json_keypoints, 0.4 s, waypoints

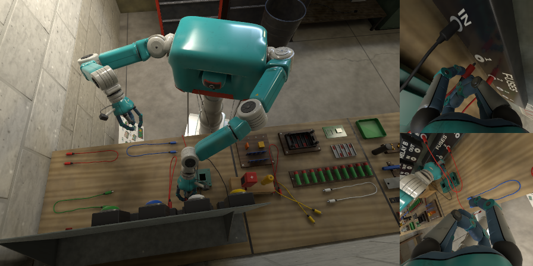R 432 -281 1109, 43 43 -79, -73 -35 -59, 0, tips 0 22 80, 15 0 123, 0 -7 98, -15 0 123. L 653 -36 927, 63 2 -78, 71 40 58, 0, tips 0 -22 80, 12 0 123, 0 8 98, -10 0 122. Base. Camera 755 34 1860, -41 -6 -91, -17 98 1
{"right": {"points": [380.5, -333.2, 1204.3, 439.2, -277.5, 1115.1, 424.6, -284.5, 1103.4], "thumb": [0.0, 22.2, 80.0], "index": [15.5, 0.0, 123.3], "middle": [0.0, -7.3, 98.4], "ring": [-15.1, 0.0, 123.0]}, "left": {"points": [577.0, -38.1, 1020.4, 659.7, -32.2, 933.0, 645.5, -40.2, 921.4], "thumb": [0.0, -21.9, 79.9], "index": [11.6, 0.0, 123.2], "middle": [0.0, 7.7, 98.3], "ring": [-10.2, 0.0, 122.2]}, "base": [0.0, 0.0, 0.000]}

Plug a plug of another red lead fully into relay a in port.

{"right": {"points": [380.4, -333.7, 1204.0, 439.2, -277.5, 1115.2, 424.5, -284.4, 1103.4], "thumb": [0.0, 23.6, 85.4], "index": [15.4, 0.0, 123.3], "middle": [0.0, -17.3, 87.2], "ring": [-14.3, 0.0, 122.7]}, "left": {"points": [572.1, -39.3, 1024.5, 655.0, -33.5, 937.2, 640.8, -41.4, 925.6], "thumb": [0.0, -23.4, 85.1], "index": [-1.4, 0.0, 116.4], "middle": [0.0, 16.1, 88.2], "ring": [5.2, 0.0, 113.6]}, "base": [0.3, 0.0, 0.000]}
